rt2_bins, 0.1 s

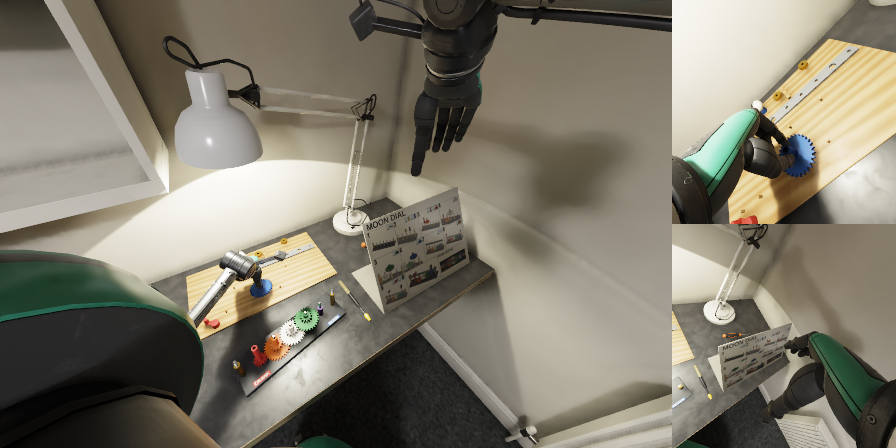R 489 86 524, 0 0 -100, 100 0 0, 96, tips 15 -12 123, 21 106 124, 4 106 125, -13 107 122, -28 104 102. L 375 492 69, -1 -1 -100, -65 -76 1, 2, tips 15 -33 124, 16 -57 125, 7 -44 67, -10 -40 58, -21 -40 53. Base. Camera 94 41 671, 69 38 -62, 47 -88 -2

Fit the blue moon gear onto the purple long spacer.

0 128 128 128 128 128 128 0 128 128 128 128 128 128 128 128 128 128 128 128 128 128 128 129 124 141 128 128 128 255 128 128 128 128 128 128 128 128 128 128 128 128 128 127 127 128 128 128
